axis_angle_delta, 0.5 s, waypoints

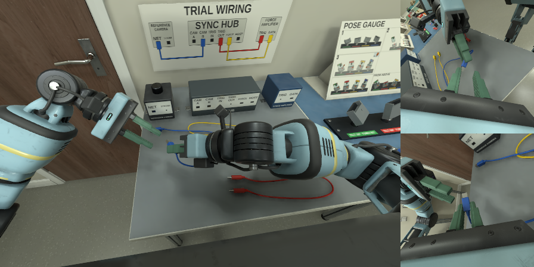R 429 25 111, 41 74 -53, 31 -66 -68, 15. L 456 79 135, -27 -75 -60, -51 64 -57, 28. Base. Head -8 50. Camera 188 -10 461, 63 -9 -77, -14 -99 0

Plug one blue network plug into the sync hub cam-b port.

right position: 7.2 -7.6 -1.3; rotation: -0.84 -0.22 -0.50 23.6; gripper: 0.0
left position: -1.2 -0.5 -1.2; rotation: 0.32 0.49 0.81 39.1
base: 0.0 0.0 0.0
